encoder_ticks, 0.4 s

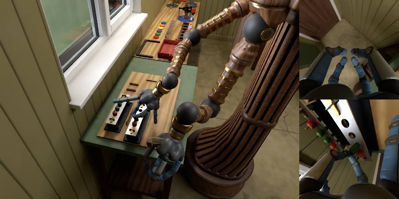R joints -29 60 -81 67 21 -72 -15, 559 488 139, 56 31 -77, -48 88 1, 3, tips 0 -11 179, 143 0 161, 0 11 179, -143 0 161. L joints 31 13 41 122 -5 -97 111, 314 816 211, 22 53 -82, 96 4 29, 25, tips 0 22 179, 22 0 179, 0 -22 179, -22 0 179. Torso joints 511. Camera 186 1207 981, 28 -69 -67, -92 -39 2
1715,2730,1125,2813,2289,1230,1872,3,0,-11,179,143,0,161,0,11,179,-143,0,161,2405,2199,2517,3440,1996,946,3308,25,0,22,179,22,0,179,0,-22,179,-22,0,179,511

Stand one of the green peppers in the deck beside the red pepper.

1715,2715,1120,2815,2276,1233,1881,0,0,-9,178,143,0,161,0,10,179,-143,0,161,2405,2199,2516,3439,1996,946,3308,25,0,23,180,22,0,179,0,-22,179,-22,0,179,511
